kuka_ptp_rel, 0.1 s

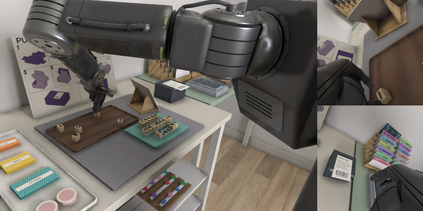R joints 107 43 -107 111 63 -68 76, 553 -134 1050, 0 0 -100, 100 0 0, 81, tips 13 -10 103, 18 89 104, 3 90 105, -11 90 102, -24 88 86. L joints 95 58 -131 89 68 -17 15, 571 342 856, 11 18 -98, -85 53 0, 14, tips 12 -21 104, 13 -58 105, 5 -37 62, -9 -34 55, -18 -33 50. Torso joints 748. Base. Camera -247 459 1275, 82 -37 -43, -37 -92 9

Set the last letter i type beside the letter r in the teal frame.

L: PTP_REL {A1 -0.02, A2 0.01, A3 0.02, A4 0.01, A5 -0.05, A6 -0.01, A7 0.04}
L: GRIP(13.4)
